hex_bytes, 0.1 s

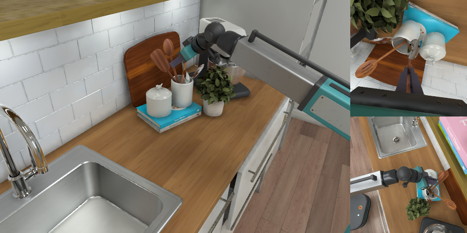R 9 433 1081, -50 65 57, -62 19 -76, 10. Camera 692, 1 55 84, 100 -3 0

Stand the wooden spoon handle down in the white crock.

8168068148137FC7EDFFF
